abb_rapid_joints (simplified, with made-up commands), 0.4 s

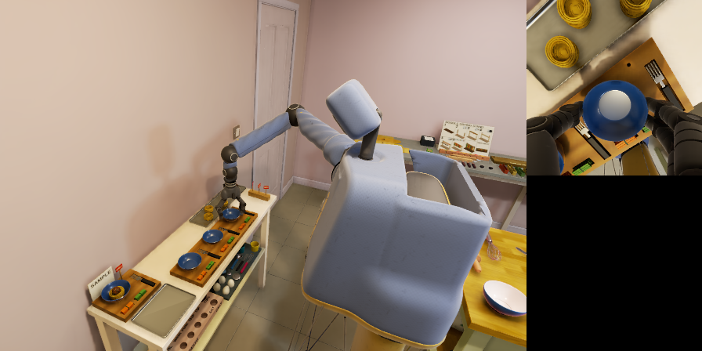R joints 101 52 -120 112 -69 -1 -81, 679 -350 66, -1 0 -100, -67 -74 1, 91, tips 0 -57 177, 15 55 178, -15 56 178. Torso joints 777. Base. Camera 74 839 994, 30 -84 -46, -93 -36 5
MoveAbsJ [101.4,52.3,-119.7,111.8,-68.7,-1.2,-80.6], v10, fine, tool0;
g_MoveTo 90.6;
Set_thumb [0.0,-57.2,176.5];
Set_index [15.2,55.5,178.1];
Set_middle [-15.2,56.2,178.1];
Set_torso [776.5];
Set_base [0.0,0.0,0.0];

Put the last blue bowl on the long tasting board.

MoveAbsJ [100.2,52.1,-119.9,111.2,-67.9,-2.0,-80.9], v40, fine, tool0;
g_MoveTo 75.2;
Set_thumb [0.0,-48.0,176.4];
Set_index [15.2,46.6,178.1];
Set_middle [-15.2,47.8,178.1];
Set_base [0.0,0.1,0.0];
